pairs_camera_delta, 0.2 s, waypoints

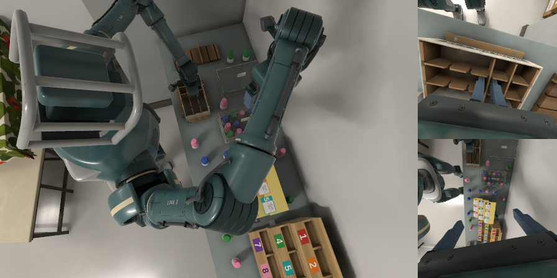R 142 -115 630, 0 28 96, 84 -52 16, 110. L -79 -214 1250, 1 28 96, -27 -93 27, 13. Base. Camera 1973, 0 -28 -96

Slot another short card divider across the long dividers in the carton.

R: position x=+0 y=+0 z=+0 rotation rx=+0.4 ry=+0.3 rz=-0.1 | L: position x=+0 y=-1 z=-4 rotation rx=-0.1 ry=+0.0 rz=-0.6 | base forward=+0 left=+0 turn_left=+0.0
